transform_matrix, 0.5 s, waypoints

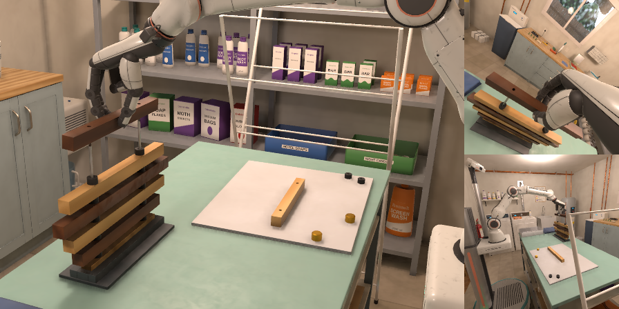R 841 57 324, 9 -1 -100, 100 -3 9, 20, tips 22 47 176, 34 88 178, 10 88 177, -14 61 79, -31 59 73. Base. Camera 221 1047 664, 32 -88 -34, -94 -35 2
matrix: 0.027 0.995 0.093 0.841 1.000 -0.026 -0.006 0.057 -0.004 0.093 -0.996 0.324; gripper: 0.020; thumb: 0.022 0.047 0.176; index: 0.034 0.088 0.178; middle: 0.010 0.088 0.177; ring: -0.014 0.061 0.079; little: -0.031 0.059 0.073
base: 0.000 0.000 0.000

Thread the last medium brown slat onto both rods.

matrix: 0.027 0.995 0.093 0.839 1.000 -0.027 -0.005 0.057 -0.003 0.093 -0.996 0.317; gripper: 0.005; thumb: 0.027 0.079 0.164; index: 0.031 0.071 0.172; middle: 0.008 0.072 0.171; ring: -0.015 0.061 0.079; little: -0.030 0.059 0.073
